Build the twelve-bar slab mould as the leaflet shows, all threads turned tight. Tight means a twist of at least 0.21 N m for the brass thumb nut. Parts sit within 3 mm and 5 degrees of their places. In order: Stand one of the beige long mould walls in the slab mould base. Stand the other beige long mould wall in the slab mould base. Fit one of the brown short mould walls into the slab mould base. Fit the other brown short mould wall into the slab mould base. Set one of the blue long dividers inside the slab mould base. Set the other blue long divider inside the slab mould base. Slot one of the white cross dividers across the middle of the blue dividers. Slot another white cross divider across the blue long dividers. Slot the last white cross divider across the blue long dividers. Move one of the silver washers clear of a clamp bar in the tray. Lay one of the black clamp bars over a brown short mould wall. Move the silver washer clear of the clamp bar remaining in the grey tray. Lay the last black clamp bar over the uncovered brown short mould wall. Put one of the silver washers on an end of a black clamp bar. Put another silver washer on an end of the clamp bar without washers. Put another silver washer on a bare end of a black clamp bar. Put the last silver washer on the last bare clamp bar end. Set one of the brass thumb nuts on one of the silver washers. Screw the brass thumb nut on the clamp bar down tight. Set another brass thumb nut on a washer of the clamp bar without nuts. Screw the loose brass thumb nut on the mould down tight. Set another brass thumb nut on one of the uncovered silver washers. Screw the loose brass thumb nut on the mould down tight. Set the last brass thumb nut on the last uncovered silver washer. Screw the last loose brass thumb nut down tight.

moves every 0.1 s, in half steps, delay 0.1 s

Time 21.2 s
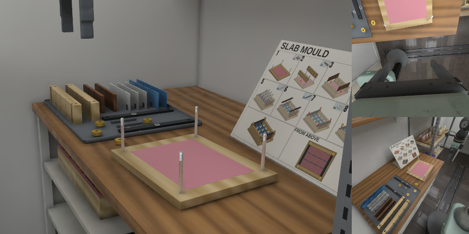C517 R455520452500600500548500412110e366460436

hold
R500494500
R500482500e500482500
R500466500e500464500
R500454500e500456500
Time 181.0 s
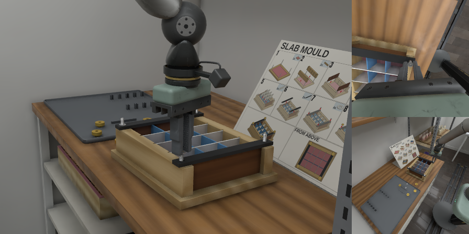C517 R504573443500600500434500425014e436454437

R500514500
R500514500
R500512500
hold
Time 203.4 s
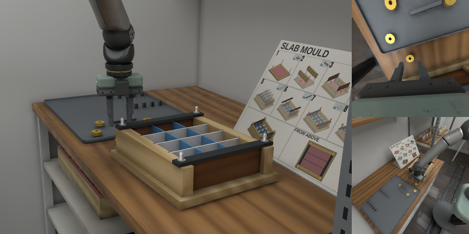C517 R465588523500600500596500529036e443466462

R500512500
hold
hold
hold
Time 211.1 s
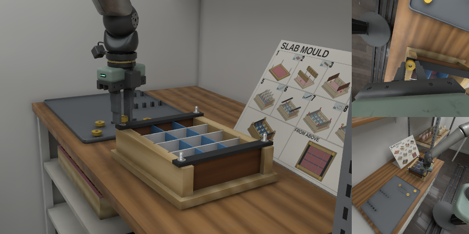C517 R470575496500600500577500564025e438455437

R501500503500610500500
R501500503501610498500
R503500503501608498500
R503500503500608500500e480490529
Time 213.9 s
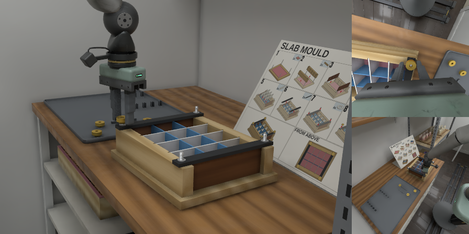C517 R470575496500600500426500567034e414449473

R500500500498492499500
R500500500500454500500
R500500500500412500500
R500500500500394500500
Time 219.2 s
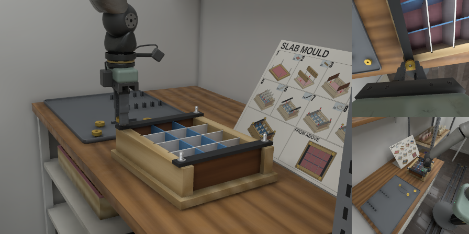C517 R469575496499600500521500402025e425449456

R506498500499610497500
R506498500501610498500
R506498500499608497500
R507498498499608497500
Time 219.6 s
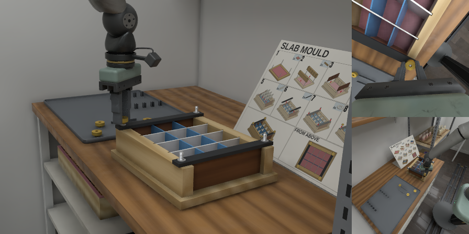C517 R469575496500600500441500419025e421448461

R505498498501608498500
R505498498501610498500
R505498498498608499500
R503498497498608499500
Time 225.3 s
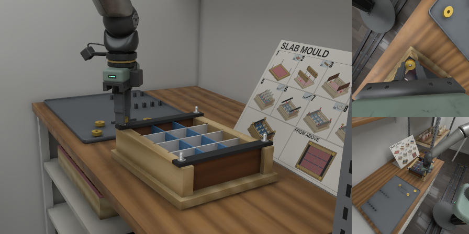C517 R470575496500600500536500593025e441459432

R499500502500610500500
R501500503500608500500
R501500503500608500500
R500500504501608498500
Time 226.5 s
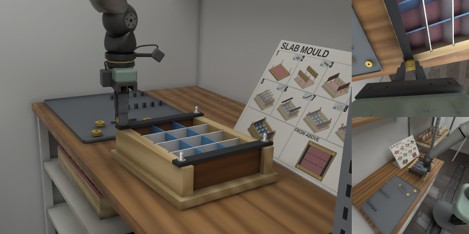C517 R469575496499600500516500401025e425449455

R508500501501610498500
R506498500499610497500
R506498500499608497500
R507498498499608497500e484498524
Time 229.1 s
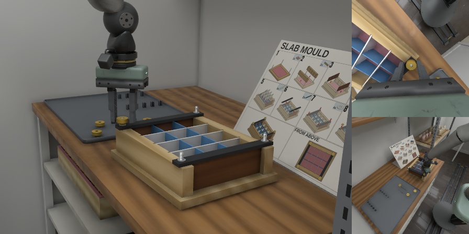C517 R470575496500600500400500498034e418448466

R500500500500390500500
R500502500500390500500
R500502500499392502500
R500500500499392502500
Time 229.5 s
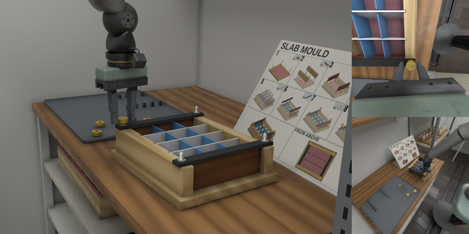C517 R470575496501600500435500424034e422448461

R500500500500392500500
R500500500500392500500e519504467
R500500500500392500500
R501500498500392500500
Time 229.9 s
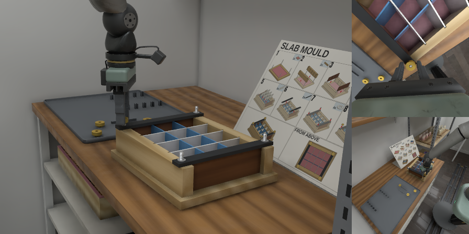C517 R470575496500600500513500401034e426449454

R500500500500392500500
R500500500500392500500
R500500500500392500500
R500500500500392500500
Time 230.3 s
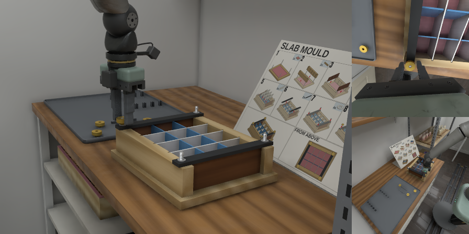C517 R470575496500600500582500443034e430451448

R500500500498392499500e526514465
R500500500498392499500
R500500500500392500500
R500500500499392502500
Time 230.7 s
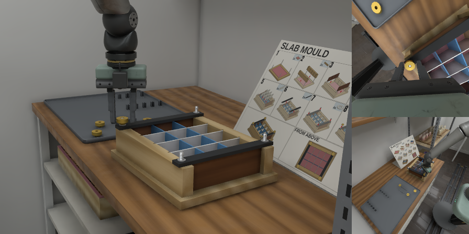C517 R470575496501600500597499523034e435454440

R501500498499392502500
R500500500500392500500
R500500500500392500500
R500500500500390500500
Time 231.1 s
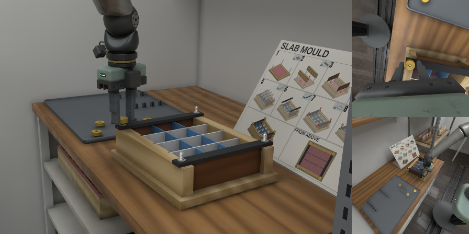C517 R470575496500600500557500582034e439457435

R500502500500398500500e527528463
R500502500500432500500
R500500500500470500500
R499500502500490500500
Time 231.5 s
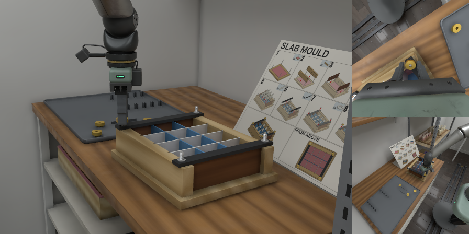C517 R470575496500600500488500599034e445462428

hold
R500500500
R500500500500502500466
hold
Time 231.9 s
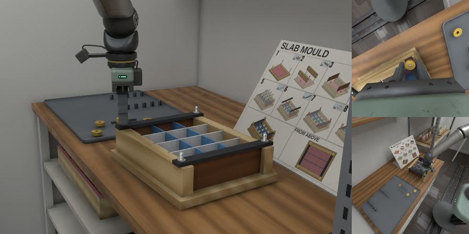C517 R470575496500600500485500599034e445463428

hold
hold
R500500500500508500500
R500500500500546500500
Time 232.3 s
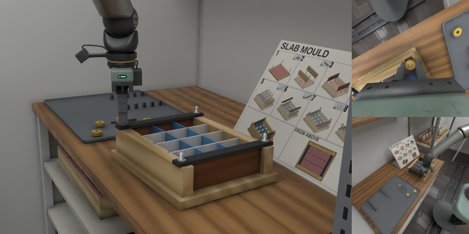C517 R470575496501600500487500599025e445462428

R500500500500588500500
R500500500500604500500
R500500500500608500500
R499500502501610498500
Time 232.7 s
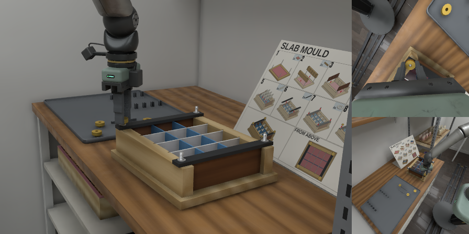C517 R470575496500600500550500587025e439457435

R501500503501608498500
R501500503500608500500e479484528
R501500503501608498500
R503500503501608498500
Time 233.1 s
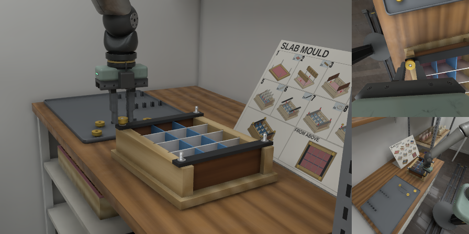C517 R470575496500600500598500521025e434453442

R503500503501608498500
R503500503501610498500
R503498503501608498500
R505498504501608498500
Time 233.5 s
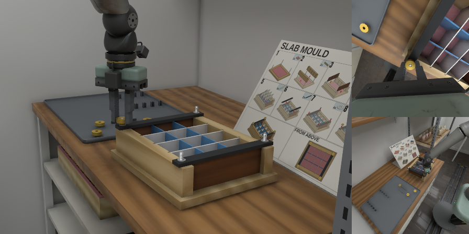C517 R469575496500600500581500441025e429450450

R506498502501608498500
R506498502501608498500e484494526
R506498502499610497500
R506498502499610497500
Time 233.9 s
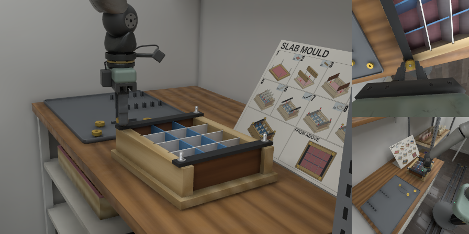C517 R469575496500600500511500401025e425449456

R506498500501608498500
R506498500501608498500
R506498500499608497500
R504498500499608497500
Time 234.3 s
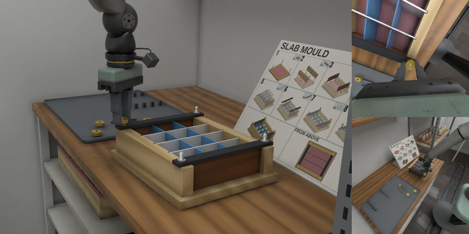C517 R469575496500600500433500425025e420448463

R505498498501608498500e485500522
R505498498500610500500
R503498497498610499500
R503498497498608499500
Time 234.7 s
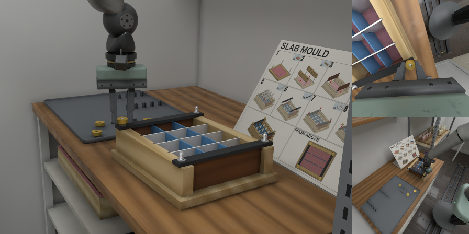C517 R470575496500600500400500500025e417449468

R503498497498600499500
R503498499498562499500
hold
R501498498498502499500
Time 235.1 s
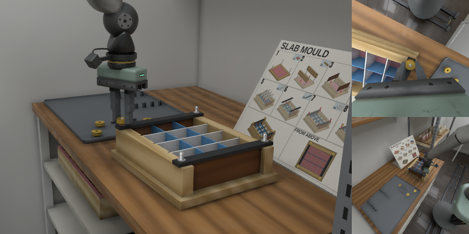C517 R470575496500600500417500555025e414449472

hold
hold
R501498498500500500510
R501498498500500500509
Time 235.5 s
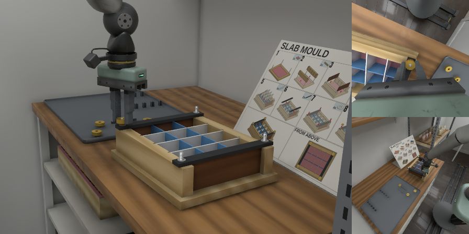C517 R470575496500600500417500556036e414449472

hold
hold
R500500500498492499500
R500500500498452499500
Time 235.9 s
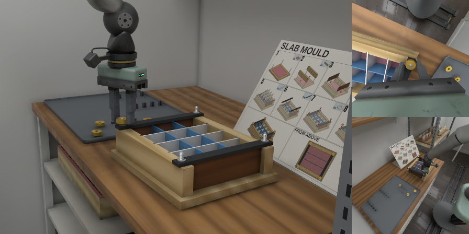C517 R470575496500600500416500554034e414449472

R500500500500412500500e518496470
R501500498500396500500
R500500500500392500500
R499500502500390500500
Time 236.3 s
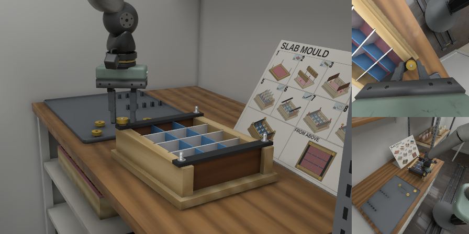C517 R470575496501600500402501482034e418448466

R500500500499392502500
R500500500499392502500
R500500500500392500500
R501500498500392500500
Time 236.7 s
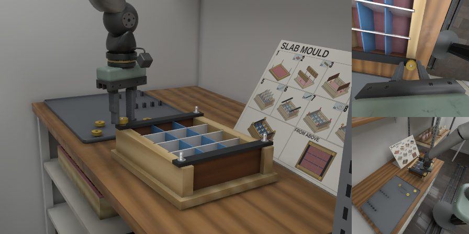C517 R470575496501600500448500415034e422448460

R500500500499392502500
R500502500499392502500e524506466
R500500500500392500500
R500500500500392500500
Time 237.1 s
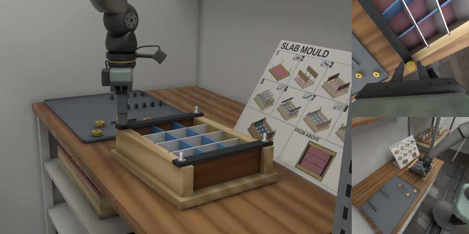C517 R470575496500600500528500404034e426449454

R499500502500392500500
R500500500500392500500
R499500497500392500500
R500500500499392502500
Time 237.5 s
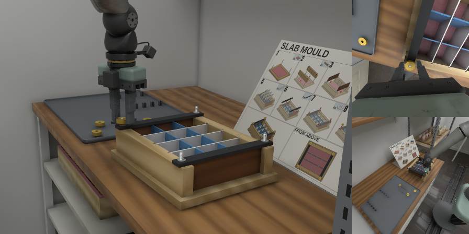C517 R470575496501600500590499456034e430451447

R500500500499396502500e525514467
R500500500500420500500
R500500500500448500500
R499500502500474500500
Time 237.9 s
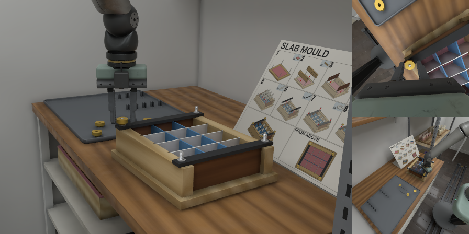C517 R470575496500600500599500517034e434453442

hold
R501500498
R501500498500500500466
hold
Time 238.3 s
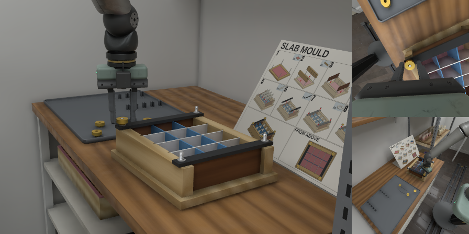C517 R470575496500600500598500520028e434453442

hold
R504500501
R504500501501508498500
R504500501501548498500
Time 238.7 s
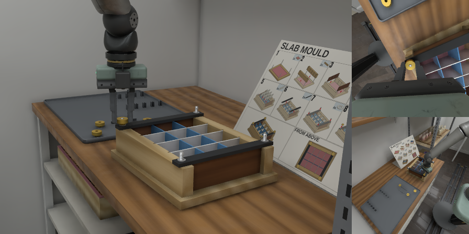C517 R470575496500600500598500518025e434453442

R504500501500590500500
R504500501500606500500
R504500501501610498500
R504500501501610498500e480492529
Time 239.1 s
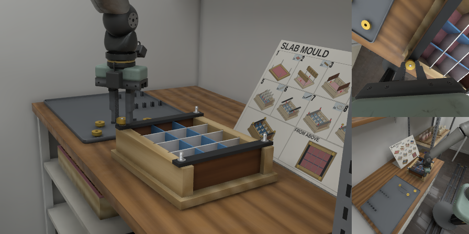C517 R469575496500600500585500447025e430451448

R504500501501610498500
R504500501499612497500
R504500501498612499500
R504500501500612500500
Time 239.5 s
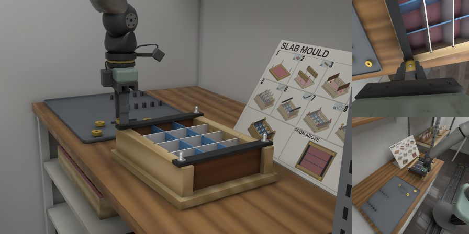C517 R469575496500600500518500402025e426449455

R504500501501610498500
R504500501501610498500
R504500500501610498500e484498524
R504500500499612497500
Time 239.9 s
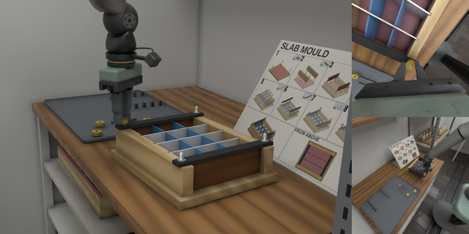C517 R469575496500600500447500415025e422449460

R504500500499604497500
R504500500501566498500
R504500500501530498500
R504500500501538498500
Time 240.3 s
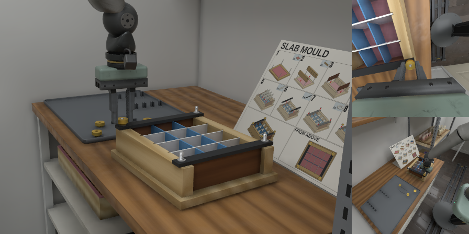C517 R470575496500600500408500461025e419448465

R504500500500560500500
R504498500498562499500
R503498499499552497500
R502498501501542498500
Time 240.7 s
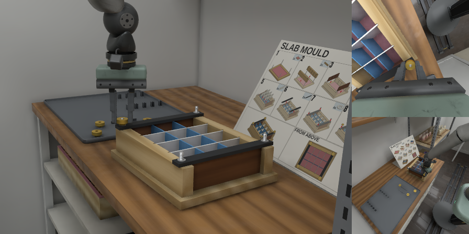C517 R470575496500600499400500500026e417448468

R504500501501534498500
R504500501500526500500
R504500501500518500500
R503500499501510498500
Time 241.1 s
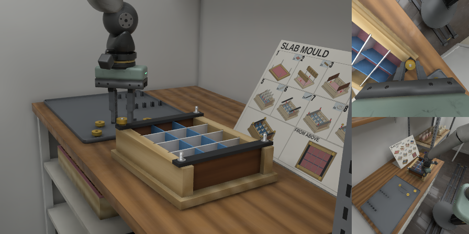C517 R470575496500600500402500519027e416449469

hold
hold
R503500499500502500510
R503500499500502500507
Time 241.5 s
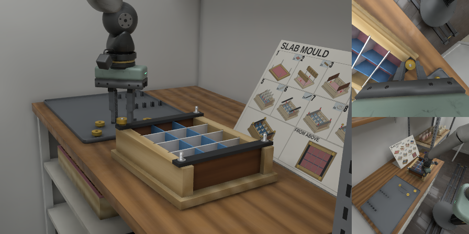C517 R470575496500600500402500520037e416449469

hold
hold
R500496500
R500482500
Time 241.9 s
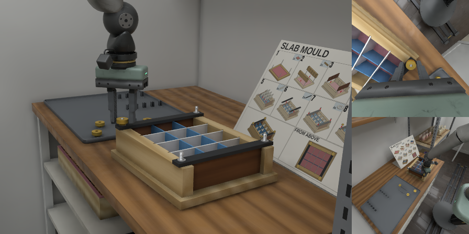C517 R470575496500600500402500521034e416448469

R498468506500494500500
R491462524500466500500
R483462545500436500503
R479474554500420500500e495494492
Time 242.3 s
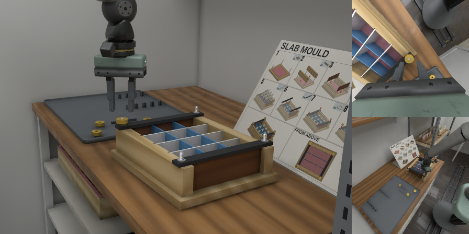C517 R468567501500600500400500495037e412446467

R476488557500414500500e503500497
R477496560500414500500e507506505
R475498561500414500500e509508510
R477500560500414500500e511510511
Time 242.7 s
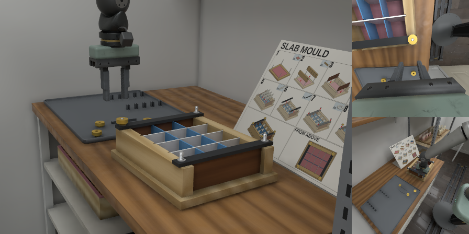C517 R463565514501600500425500434037e413446468

R478502558500412500500e515512512
R477500560500412500500
R475500559500414500500
R475502559500414500500
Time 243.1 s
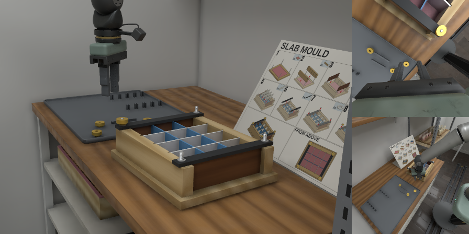C517 R457565528501600500482500402037e416449471

R477500560500412500500
R477500560500412500500
R475500559500412500500
R476506557500414500500
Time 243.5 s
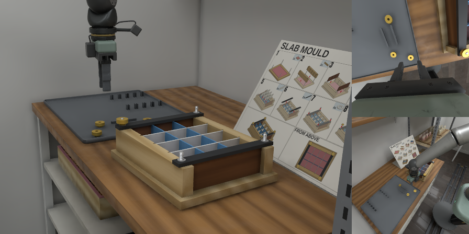C517 R453565539501600500541500409037e419452474

R478514558500414500500
R479534556500418500500
R481554550500428500500
R486568536500448500500e535550532
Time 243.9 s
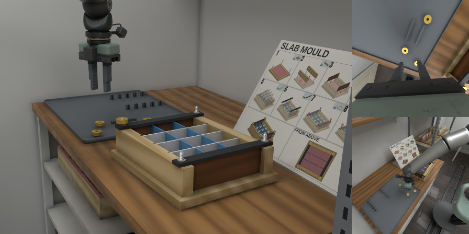C517 R447572553501600500590499457037e426462482

R490570520500468500500
R496562509502484501500
R498548506502494501500
R499532502500498500500
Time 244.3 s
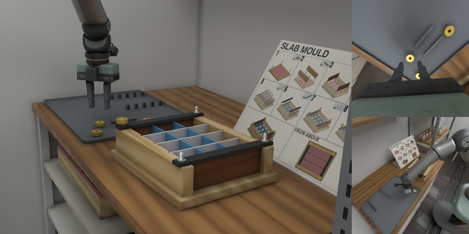C517 R446585556500600500596500472037e430469487

R500520500
hold
R500502500
hold
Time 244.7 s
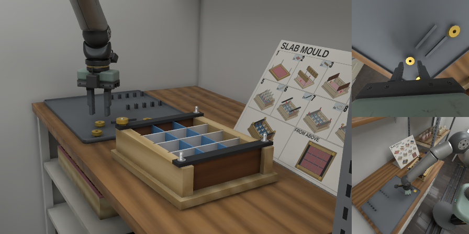C517 R446589556500600500596500473037e431472489

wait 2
R501512498
R501524498
R500528500
R500528500
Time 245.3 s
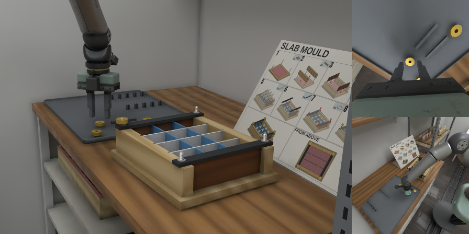C517 R446592556500600500596500473037e432474490

R500524500
R500518500
hold
hold
